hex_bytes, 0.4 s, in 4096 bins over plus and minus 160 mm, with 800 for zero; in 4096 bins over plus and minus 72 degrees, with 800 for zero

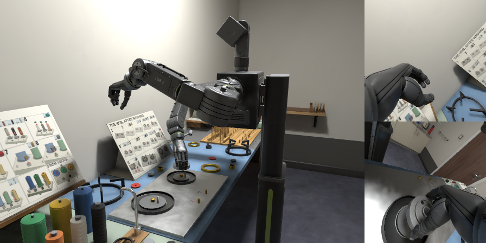R 1 470 1214, -1 100 -2, 26 -2 -97, 75, tips 12 -6 104, 17 82 106, 3 82 106, -10 79 102, -23 78 90. L -237 155 1014, -28 94 20, 76 35 -55, 22, tips 13 -22 104, 20 -56 105, 5 -56 105, -8 -34 55, -18 -33 50. Base. Camera 555, 0 21 98, 100 0 0

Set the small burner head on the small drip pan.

7F67FE80B80080180740A8087F17FF800800800800800800800800800800800800800800800800800800BBE800800800800800800800800800800800800800800800800800800
